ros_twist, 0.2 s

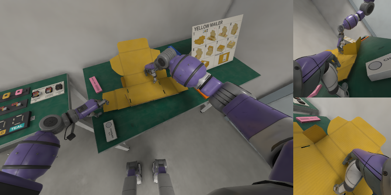R 592 -59 825, -6 -3 -100, 84 54 -7, 46, tips 15 4 123, 15 88 124, 6 44 74, -10 40 66. L 399 218 802, 34 -40 -85, -56 64 -53, 36, tips 15 -12 111, 15 -82 112, 6 -43 74, -10 -40 66. Base. Head -4 59. Camera 147 -4 1316, 51 -4 -86, -7 -100 0

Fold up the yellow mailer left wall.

right_twist: {linear: {x: 0.051, y: 0.007, z: -0.039}, angular: {x: 0.00, y: 0.00, z: 0.00}}
right_gripper: {position: 0.047}
right_thumb: {thumb_x: 0.000, thumb_y: 0.000, thumb_z: 0.000}
right_index: {index_x: 0.000, index_y: 0.000, index_z: 0.000}
right_middle: {middle_x: 0.000, middle_y: 0.000, middle_z: 0.000}
right_ring: {ring_x: 0.000, ring_y: 0.000, ring_z: 0.000}
left_twist: {linear: {x: 0.001, y: -0.005, z: 0.000}, angular: {x: 0.00, y: 0.00, z: 0.00}}
left_gripper: {position: 0.036}
left_thumb: {thumb_x: 0.000, thumb_y: 0.000, thumb_z: 0.000}
left_index: {index_x: 0.000, index_y: 0.000, index_z: 0.000}
left_middle: {middle_x: 0.000, middle_y: 0.000, middle_z: 0.000}
left_ring: {ring_x: 0.000, ring_y: 0.000, ring_z: 0.000}
cmd_vel: {linear: {x: 0.000, y: 0.000}, angular: {z: 0.00}}
head: {pan: 0.00, tilt: 0.00}
